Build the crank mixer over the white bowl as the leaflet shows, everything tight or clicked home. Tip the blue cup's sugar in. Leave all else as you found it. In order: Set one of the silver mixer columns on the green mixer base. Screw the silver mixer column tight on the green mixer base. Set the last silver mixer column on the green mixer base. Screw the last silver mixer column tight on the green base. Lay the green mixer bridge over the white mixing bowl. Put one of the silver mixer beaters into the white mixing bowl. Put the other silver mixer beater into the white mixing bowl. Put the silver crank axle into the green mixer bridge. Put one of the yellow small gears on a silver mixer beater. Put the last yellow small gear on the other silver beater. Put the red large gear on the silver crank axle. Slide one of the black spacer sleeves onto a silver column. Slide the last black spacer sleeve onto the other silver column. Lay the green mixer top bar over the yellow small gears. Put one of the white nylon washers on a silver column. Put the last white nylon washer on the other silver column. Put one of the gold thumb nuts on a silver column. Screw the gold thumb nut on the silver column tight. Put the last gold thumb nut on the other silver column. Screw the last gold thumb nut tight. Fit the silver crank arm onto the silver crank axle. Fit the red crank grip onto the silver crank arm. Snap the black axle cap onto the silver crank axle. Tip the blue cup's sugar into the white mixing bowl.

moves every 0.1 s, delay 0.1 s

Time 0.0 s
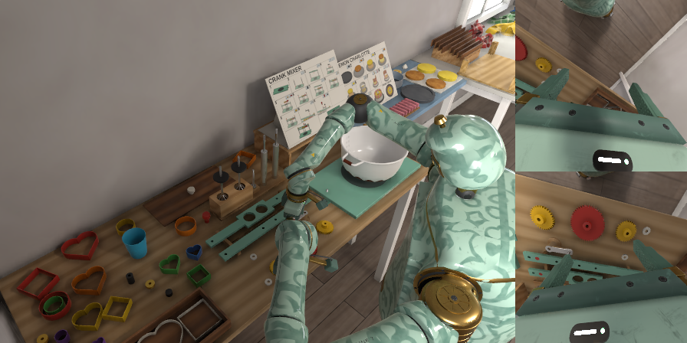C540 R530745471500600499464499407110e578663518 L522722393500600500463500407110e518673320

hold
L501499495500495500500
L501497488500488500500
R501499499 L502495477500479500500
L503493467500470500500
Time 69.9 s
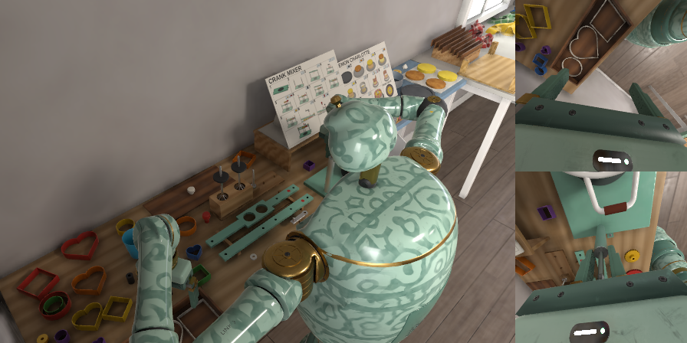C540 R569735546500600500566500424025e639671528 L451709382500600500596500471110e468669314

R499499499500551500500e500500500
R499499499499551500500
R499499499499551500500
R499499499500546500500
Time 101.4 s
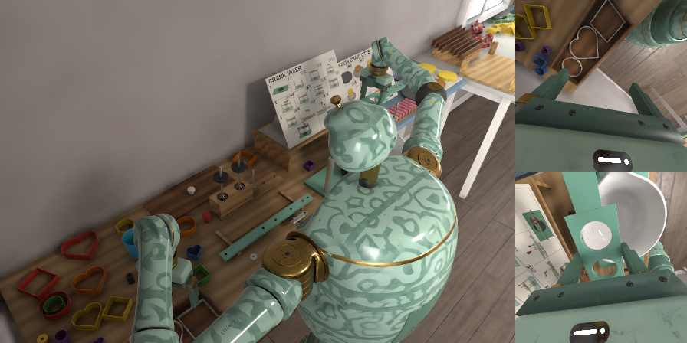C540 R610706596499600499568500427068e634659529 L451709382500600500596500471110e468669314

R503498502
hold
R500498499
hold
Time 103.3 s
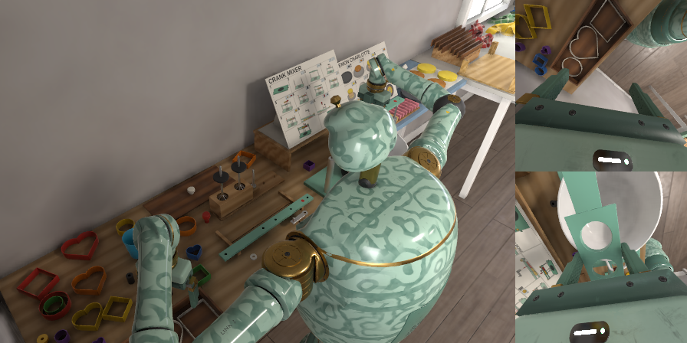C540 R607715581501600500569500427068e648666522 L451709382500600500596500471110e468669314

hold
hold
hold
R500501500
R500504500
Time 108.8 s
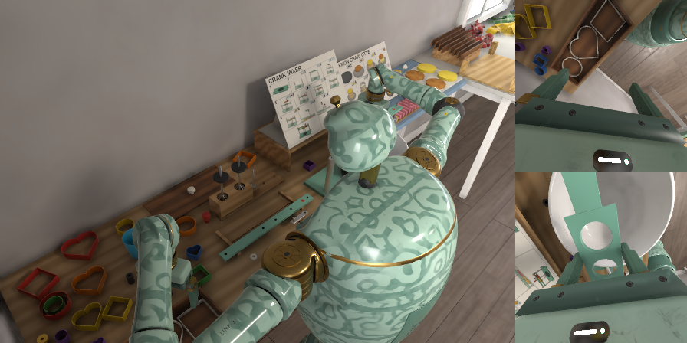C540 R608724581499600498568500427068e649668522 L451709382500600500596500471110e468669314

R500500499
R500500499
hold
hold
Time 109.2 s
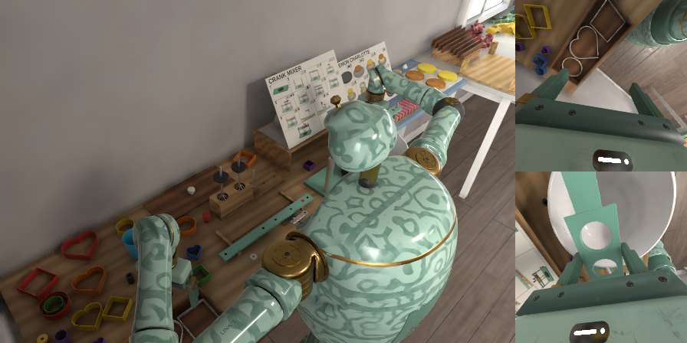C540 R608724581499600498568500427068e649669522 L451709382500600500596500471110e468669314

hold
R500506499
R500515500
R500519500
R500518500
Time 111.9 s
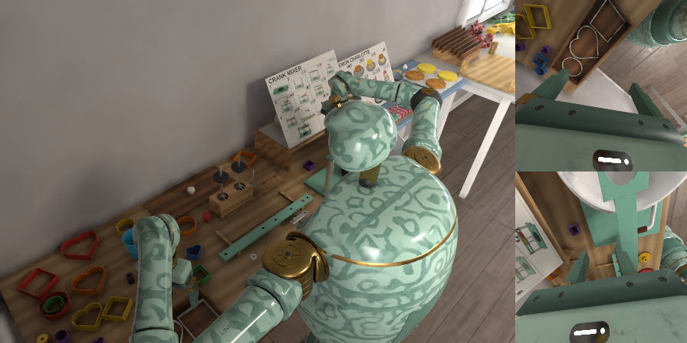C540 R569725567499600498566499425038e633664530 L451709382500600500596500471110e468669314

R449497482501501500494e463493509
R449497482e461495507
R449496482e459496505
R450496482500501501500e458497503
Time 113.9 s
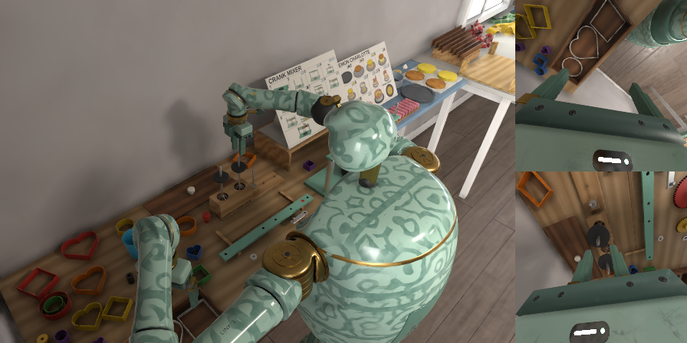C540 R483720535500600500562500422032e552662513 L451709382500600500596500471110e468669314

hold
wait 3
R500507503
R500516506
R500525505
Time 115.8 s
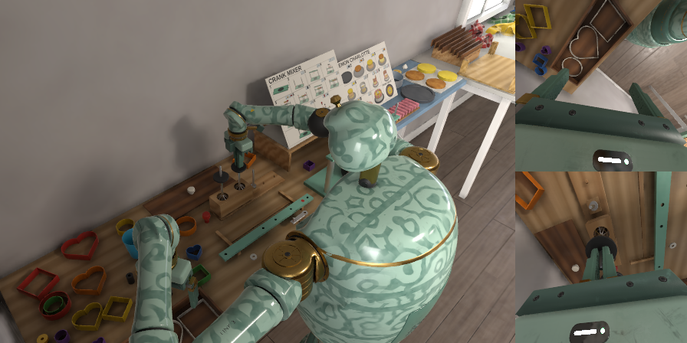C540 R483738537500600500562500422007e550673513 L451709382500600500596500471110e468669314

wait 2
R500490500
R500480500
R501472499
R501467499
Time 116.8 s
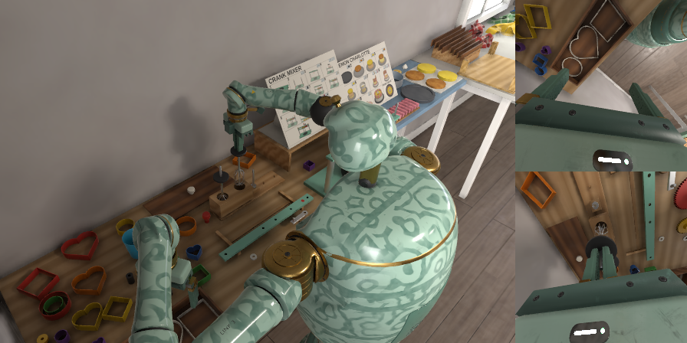C540 R483717537500600500562500422007e551662512 L451709382500600500596500471110e468669314

R521466507
R533470512
R543478516499499500500
R548486517
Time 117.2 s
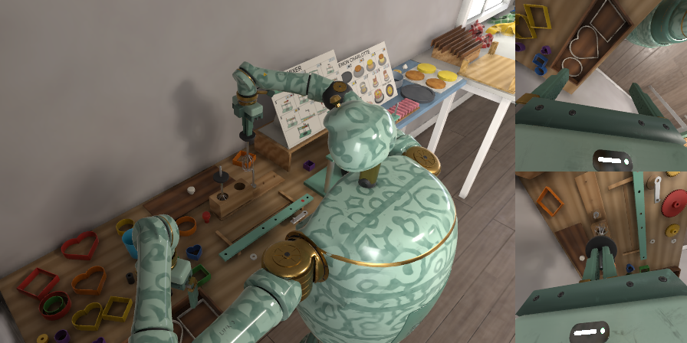C540 R491704540500600501562501422007e560652518 L451709382500600500596500471110e468669314

R550489518
R550490518500499499500
R550490518
R550489518499499500500
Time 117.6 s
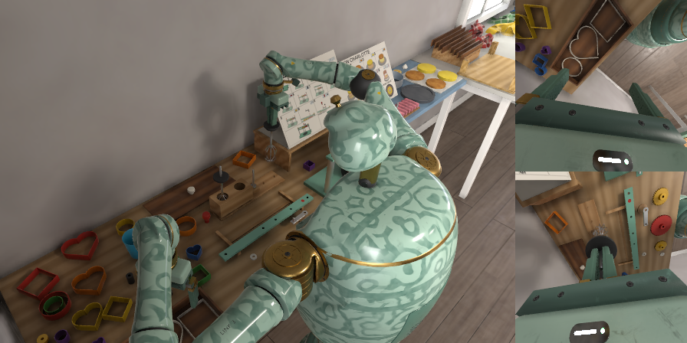C540 R515698550500600501564501423007e582648527 L451709382500600500596500471110e468669314

R550489518499499500500
R550489518
R549489518500499499500
R549489518
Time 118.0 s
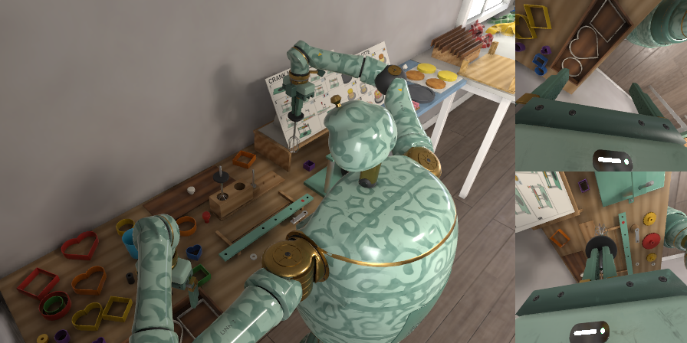C540 R537693558500600500565500424007e601645530 L451709382500600500596500471110e468669314

R549490519500499500500
R550490519
R550489518500499500500
R550489518
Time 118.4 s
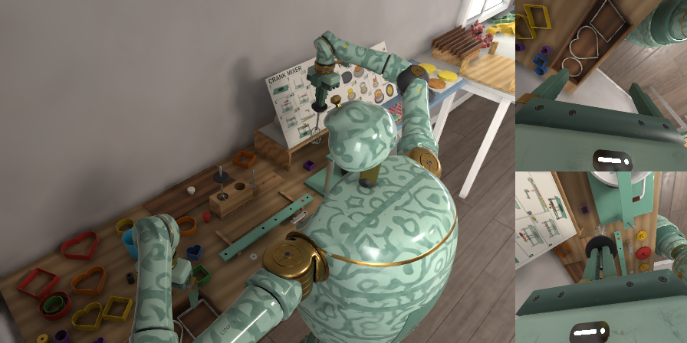C540 R555689565499600500566500425007e617645529 L451709382500600500596500471110e468669314

R549490519500499499500
R549492519
R550496519500499500500
R551499519
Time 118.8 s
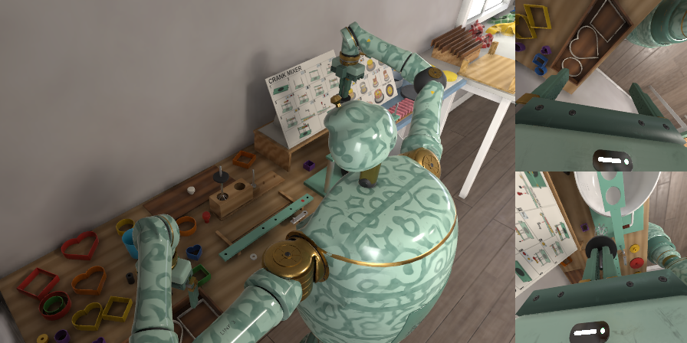C540 R577685573500600500567500425007e629645526 L451709382500600500596500471110e468669314

R550500519501499500500
R549500519e514510498
R546500518500499499500e509510499
R541503516500499499500e507506498
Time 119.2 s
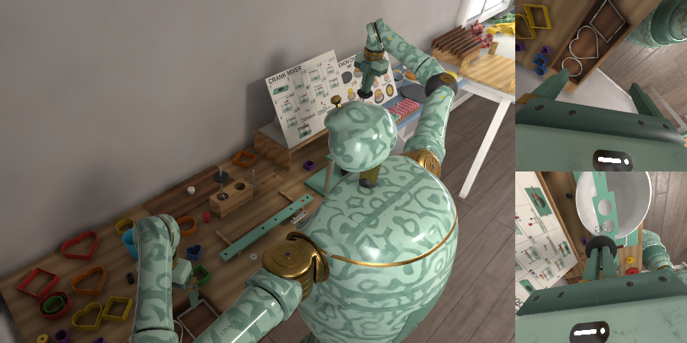C540 R599684582499600500568501427007e638649524 L451709382500600500596500471110e468669314

R530504511
R519505507
R509503503
R503501501
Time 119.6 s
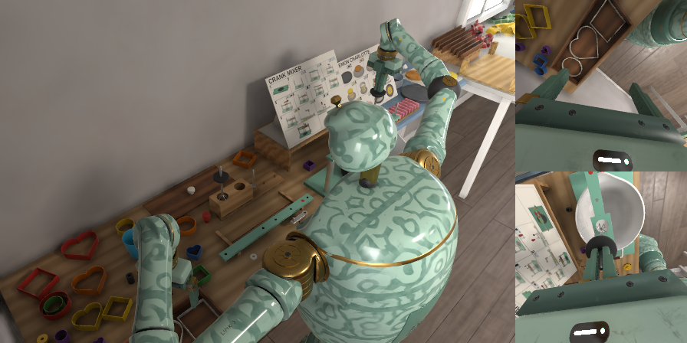C540 R613687587500600500569500427007e640651523 L451709382500600500596500471110e468670314

hold
hold
hold
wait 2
R500502498
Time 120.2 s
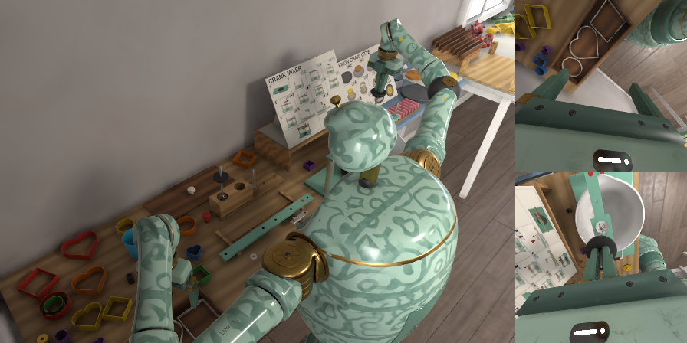C540 R613687587500600500569500427007e640651523 L451709382500600500596500471110e468670314

R501504497
R501505497
R501504498
R501502499
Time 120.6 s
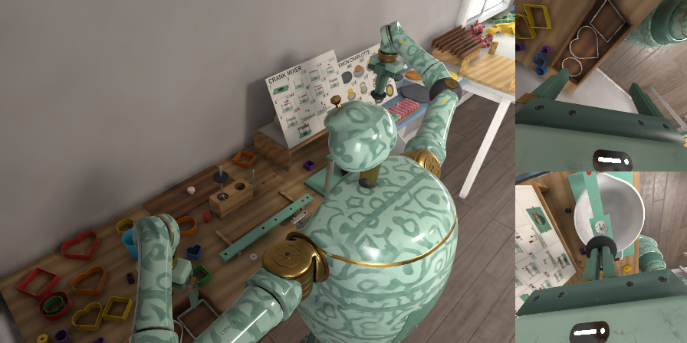C540 R613689586500600500569500427007e642652523 L451709382500600500596500471110e468670314

hold
hold
R500507499
R500516499
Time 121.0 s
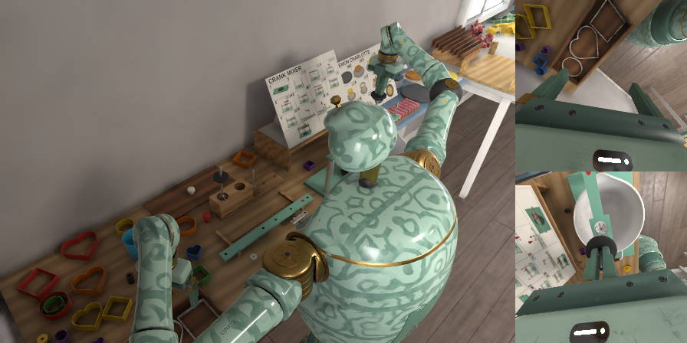C540 R613689586500600500568500427007e642653523 L451709382500600500596500471110e468670314

R500524500
R500530500
R500532500
R500532500
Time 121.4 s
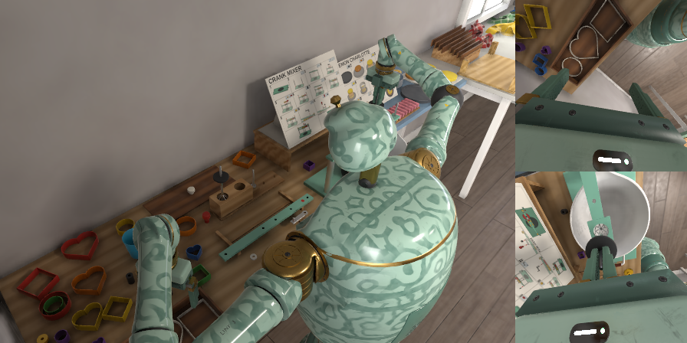C540 R613700586500600500569500427007e645658523 L451709382500600500596500471110e468670314

R500532500
R500532500
R500532499
R500530499
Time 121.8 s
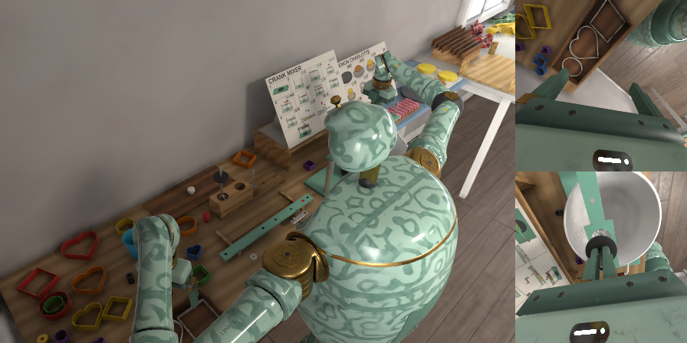C540 R613716586500600500568500427007e647664523 L451709382500600500596500471110e468670314

R500523500
R500516500
R500508499
hold
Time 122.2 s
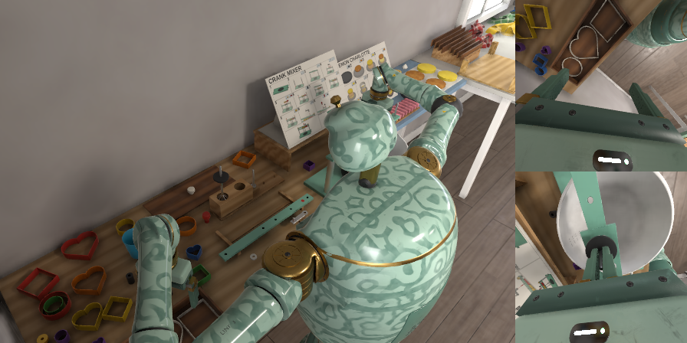C540 R613726586500600500569500427007e647667523 L451709382500600500596500471110e468670314

hold
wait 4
R501500500
R501502500
hold
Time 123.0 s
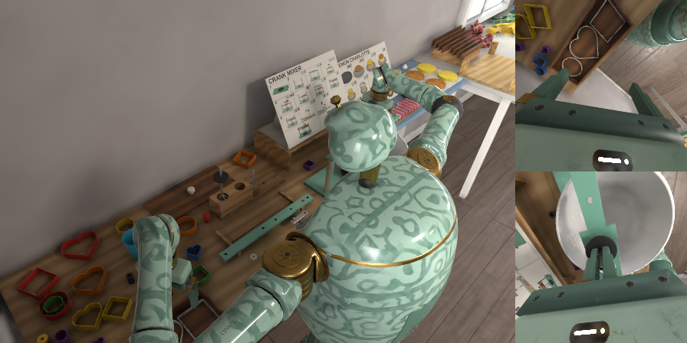C540 R613726586500600500569500427007e648667523 L451709382500600500596500471110e468670314

hold
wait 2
R500500499
R500501499
R500502500
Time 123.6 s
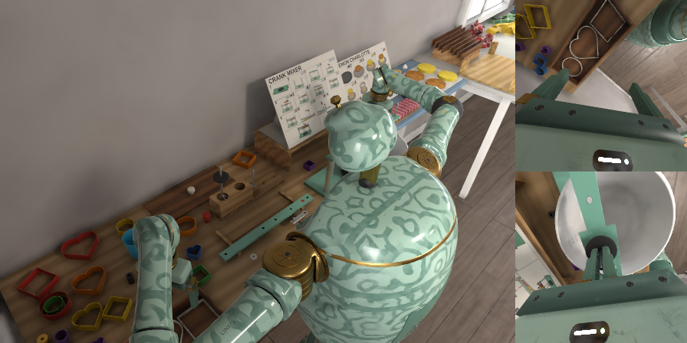C540 R613727586500600500569500427007e648667523 L451709382500600500596500471110e468670314

R500503500
R500503500
R500502500
hold
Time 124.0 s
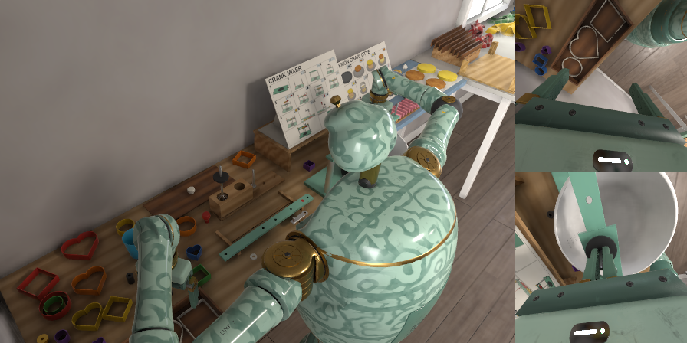C540 R613728586500600500569500427007e647668523 L451709382500600500596500471110e468670314

hold
R500502499
R500505499
R500504500
R500501500
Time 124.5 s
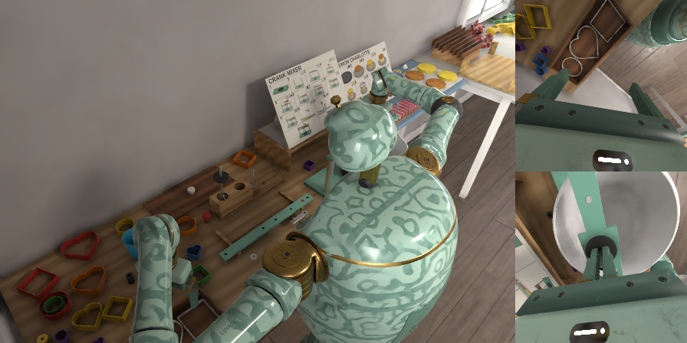C540 R613730586500600500569500427007e647668523 L451709382500600500596500471110e468670314

hold
hold
hold
R500499500500500500525
hold
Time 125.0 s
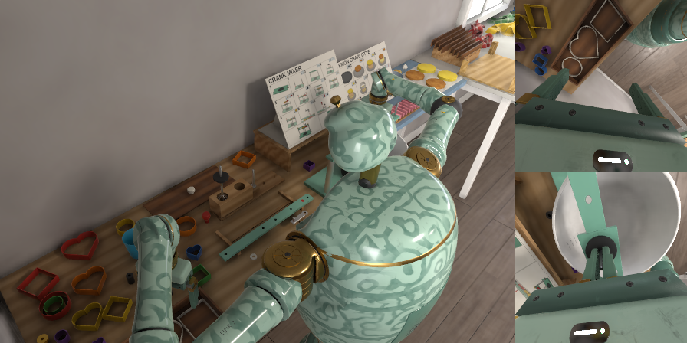C540 R613730586500600500569500427013e647668523 L451709382500600500596500471110e468670314

hold
hold
R500498499
R501490499
R501480500
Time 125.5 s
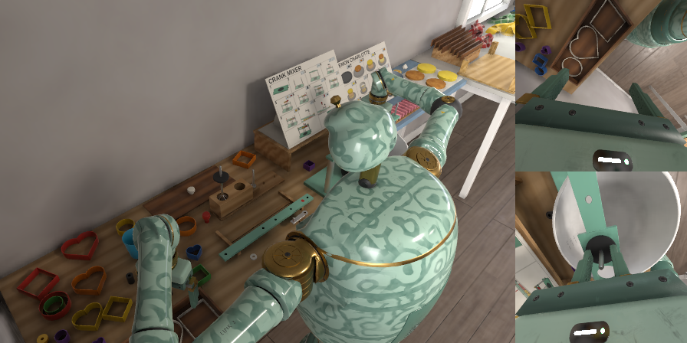C540 R613730586500600500569500427032e647668523 L451709382500600500596500471110e468670314

R500472500
R498467499
R489471495
R477479490e494489502
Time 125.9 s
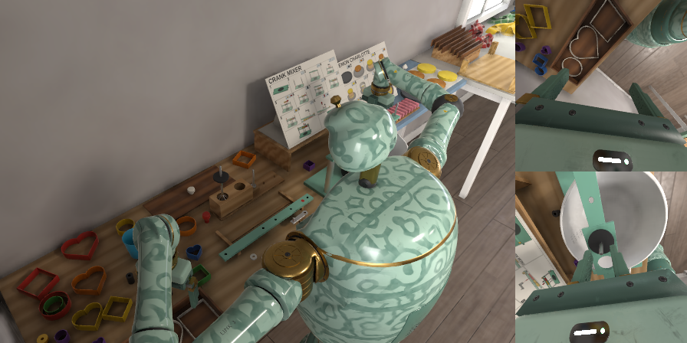C540 R613720586500600500569500427032e648666523 L451709382500600500596500471110e468670314

R463490485499501500500e491490504
R454499481e487493507
R450503480500501500500e484493508
R449503480500501500500
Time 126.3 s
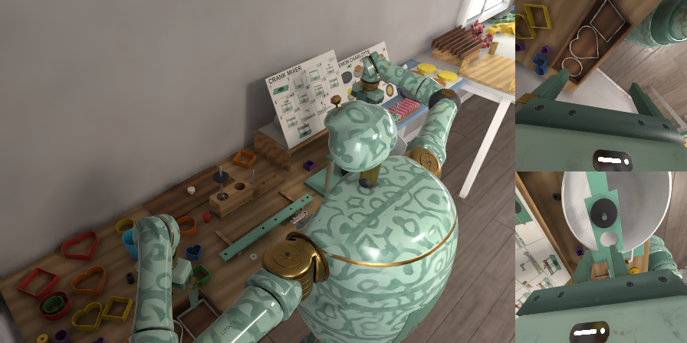C540 R598713580500600500568500427032e644662524 L451709382500600500596500471110e468669314

R449502479
R448503479500501500500
R448503479
R449503480500501501500
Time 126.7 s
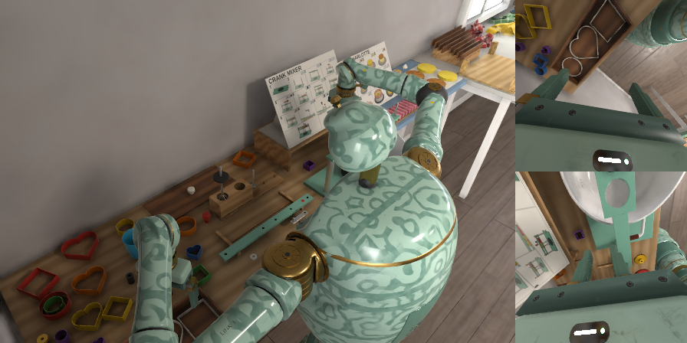C540 R575714571501600500567500426032e633659529 L451709382500600500596500471110e468670314

R449503480
R449502479500501501500
R449502479
R448502480500501501500
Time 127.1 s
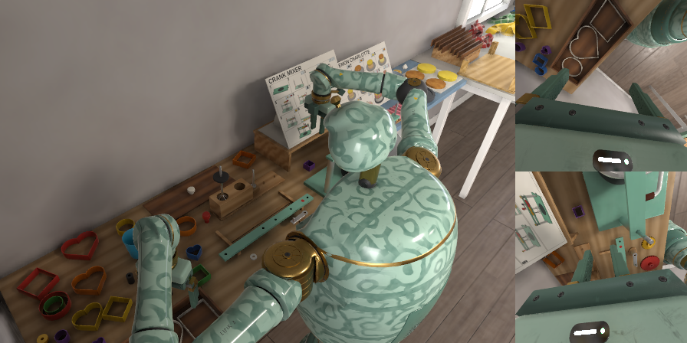C540 R556715563501600501566500425032e618657533 L451709382500600500596500471110e468670314

R448503480
R449503480500501500500e454498499
R448502479e454499496
R448502479500501501500e453501493
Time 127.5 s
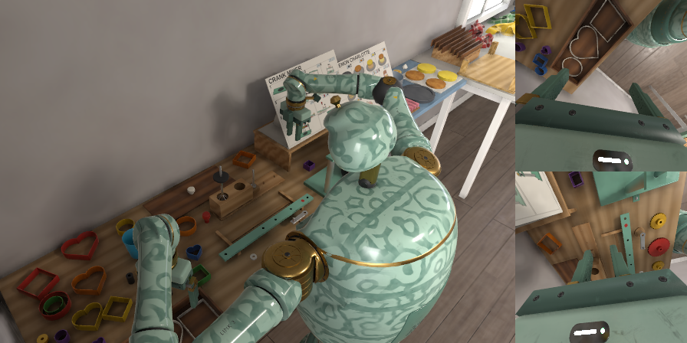C540 R530717553501600500564500424032e599656533 L451709382500600500596500471110e468670314

R449503480
R449503480500501501500
R448502480
R448502480501501501500
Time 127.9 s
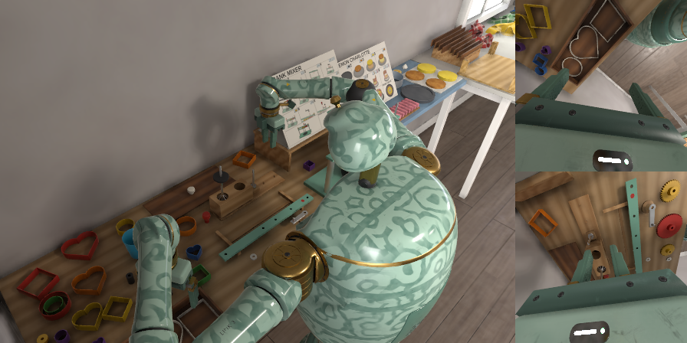C540 R508718543501600500563499423032e578657528 L451709382500600500596500471110e468670314

R452501482501501501500
R457501483
R469501488
R480501493501501501500
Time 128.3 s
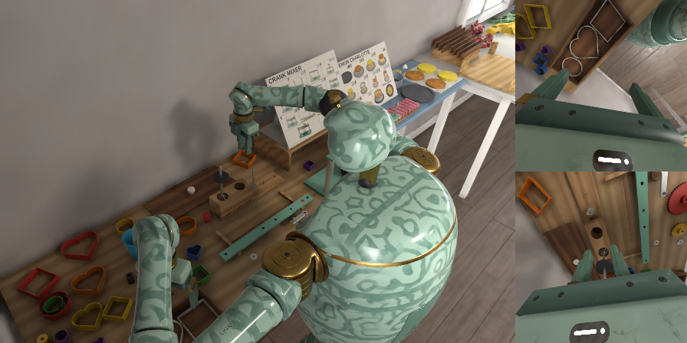C540 R486719535501600500562499422032e556660516 L451709382500600500596500471110e468670314

R491500498
R498500500500500501500
hold
hold
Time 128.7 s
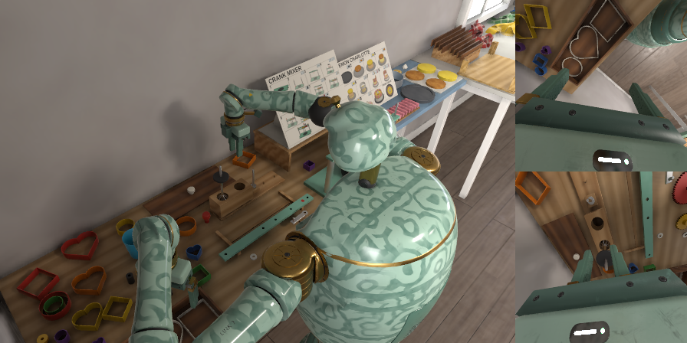C540 R481719533500600500562500421032e550662511 L451709382500600500596500471110e468670314

R500499500 B500501500
B500508500
B500519501
B501528502
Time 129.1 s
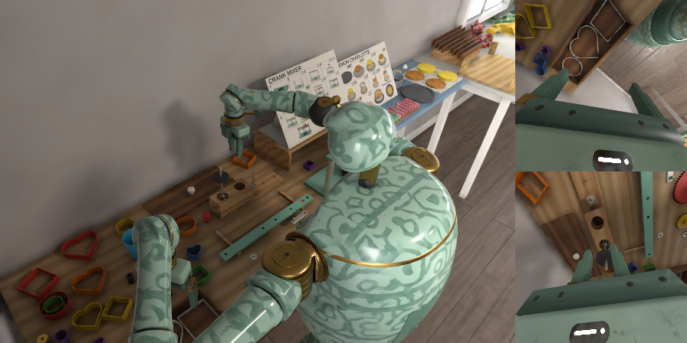C540 R481719532500600500562500421032e549662510 L450709382500600500596500471110e467670313

B501532502
B501530501
B501522501
hold
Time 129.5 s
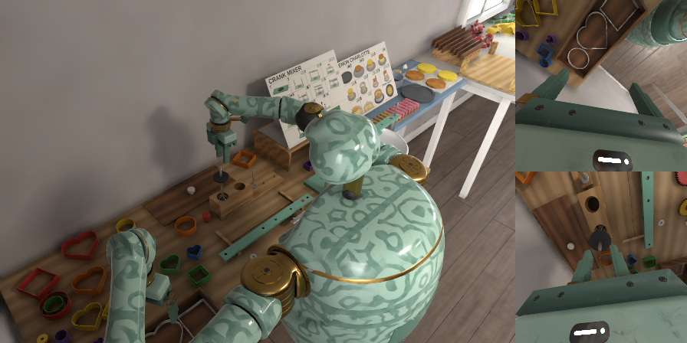C540 R470719523500600500562500422032e539662502 L441709373500600500596500471110e457670304

hold
hold
hold
hold
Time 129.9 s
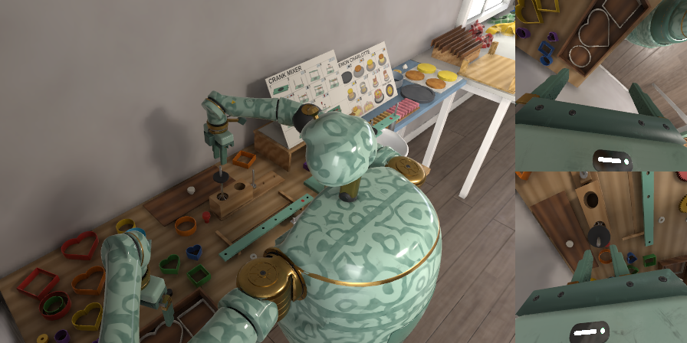C540 R468719522500600500562500422032e537662500 L439709371500600500596500471110e456670302

hold
hold
hold
hold
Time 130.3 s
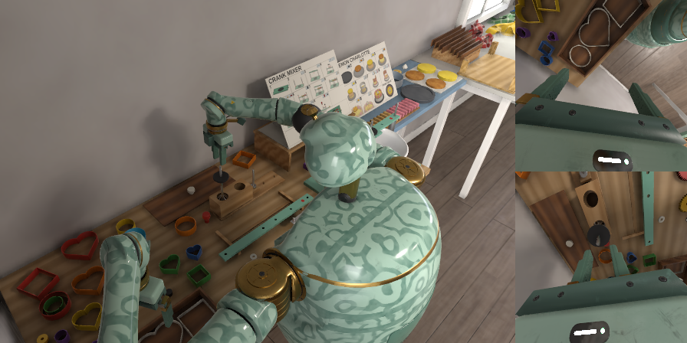C540 R468719521500600500562500422032e537662500 L438709370500600500596500471110e456670302

hold
R500500500
R501501501
hold
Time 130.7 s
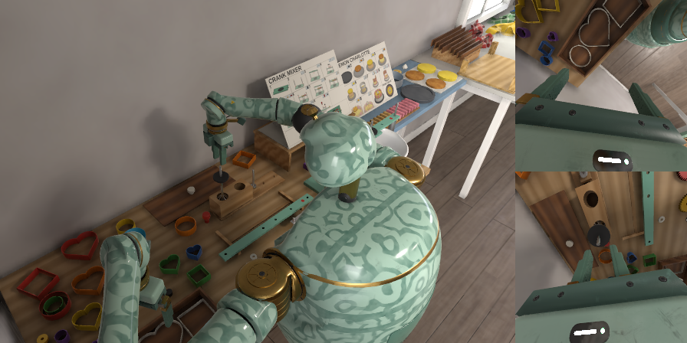C540 R468719521500600500562500422032e537662500 L438709370500600500596500471110e456670302

R500500500
hold
hold
hold
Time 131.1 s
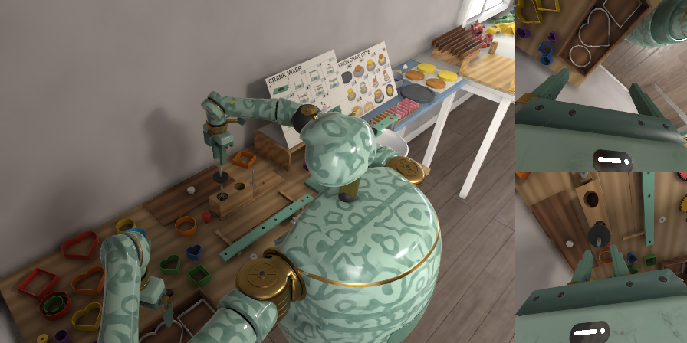C540 R468720521500600500562500422032e537662500 L438709370500600500596500471110e456670302

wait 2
R501508502
R501517504
R500525504
R500529502
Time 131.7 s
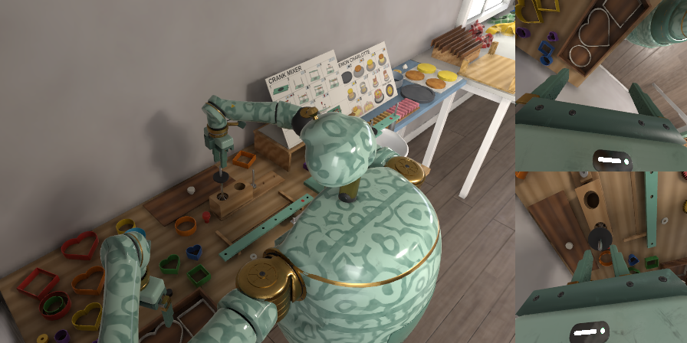C540 R468725523500600500562500422032e537664500 L438709370500600500596500471110e456670302

R500526500
R500519500
R500514500
R500511499
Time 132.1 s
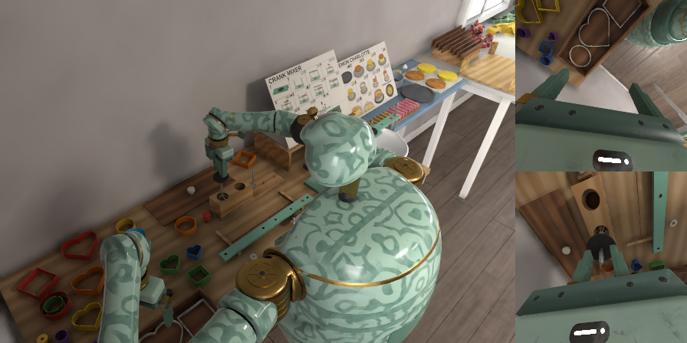C540 R468735523500600500562500422032e536671500 L438709370500600500596500471110e456670302

hold
R500501500
hold
R501500500500500500468
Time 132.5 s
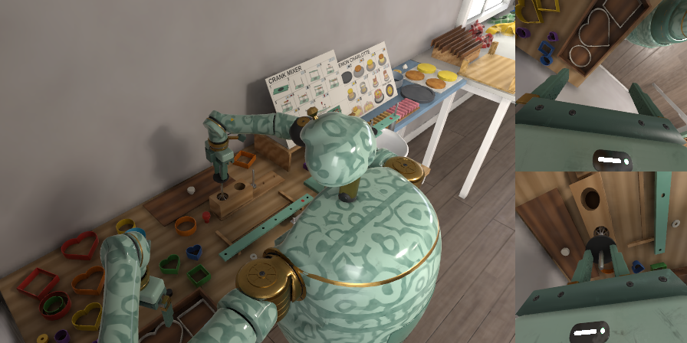C540 R468738523500600500562500422032e536672500 L438709370500600500596500471110e456670302

hold
hold
hold
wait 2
R500490499
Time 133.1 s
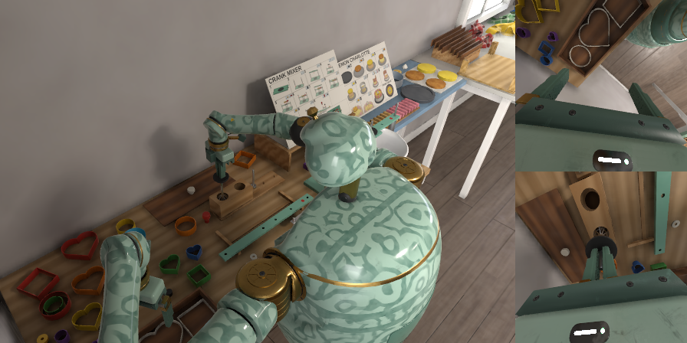C540 R468738523500600500562500422007e536673500 L438709370500600500596500471110e456670302

R500480499
R501472500
R501467500
R501464500
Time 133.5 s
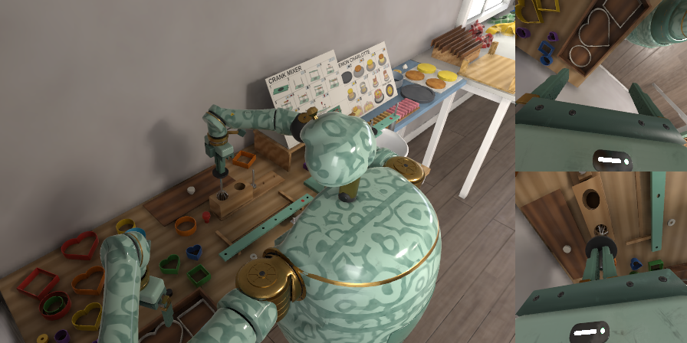C540 R468731523500600500562500422007e536668500 L438709370500600500596500471110e456670302

R502465500
R511469503
R521474507
R534479513
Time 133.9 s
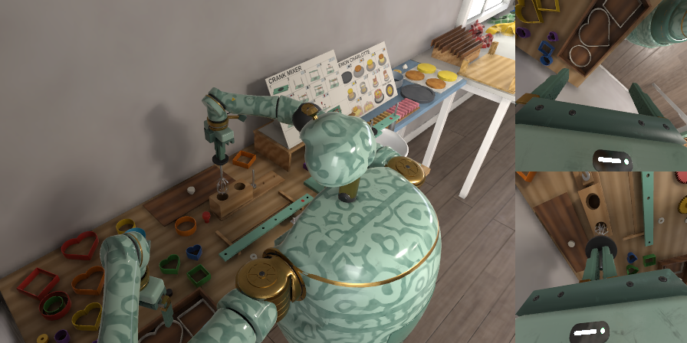C540 R469716523500600500562500422007e538660501 L438709370500600500596500471110e456670302

R545484517
R549486518499499500500
R549486518
R549486519500499499500
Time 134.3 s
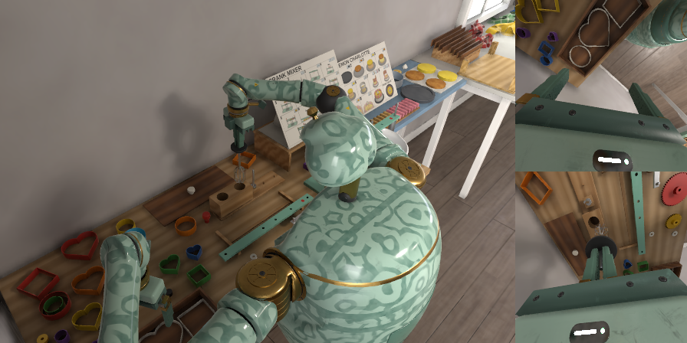C540 R484709529499600500562501422007e557652513 L438709371500600500596500471110e456670302

R549486519500499499500
R549486518
R549486519499499499500
R549486519
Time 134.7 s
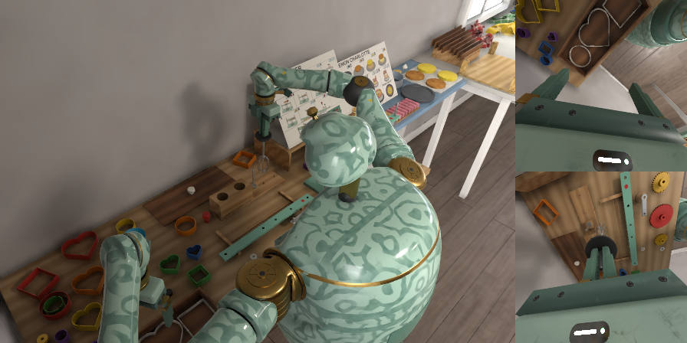C540 R505702538499600501564501423007e578648519 L438709370500600500596500471110e456670302

R548486518500499500500
R549485518
R549485519500499500500
R548486519
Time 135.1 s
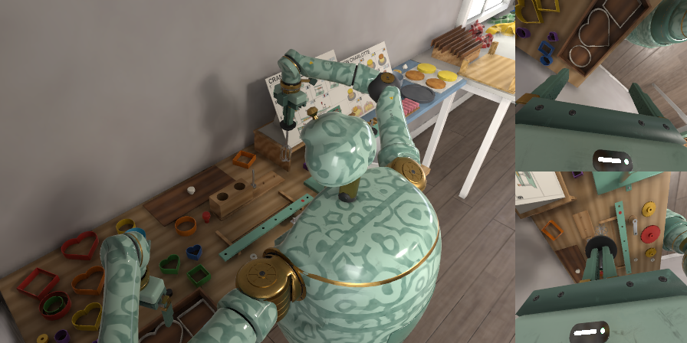C540 R529695547500600500565501424007e596646520 L438709370500600500596500471110e456670302

R549486519500499499500
R548485519
R548486519500499500500
R549487519
